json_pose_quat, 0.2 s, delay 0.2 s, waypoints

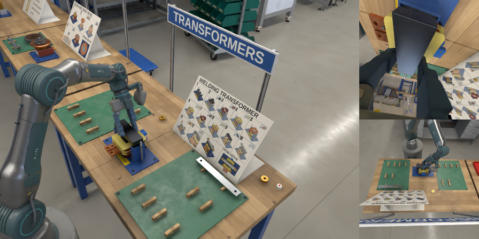R 532 170 116, 2 -51 -86, 100 5 0, 50. Base. Camera 124 -666 929, 48 61 -63, 81 -59 4
{"arm": {"position": [0.532, 0.170, 0.116], "rotation": [0.189, 0.666, 0.698, -0.182], "gripper": 0.050}, "base": [0.000, 0.000, 0.000]}

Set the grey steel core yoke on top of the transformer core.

{"arm": {"position": [0.532, 0.170, 0.113], "rotation": [0.183, 0.668, 0.698, -0.183], "gripper": 0.040}, "base": [0.000, -0.001, 0.000]}
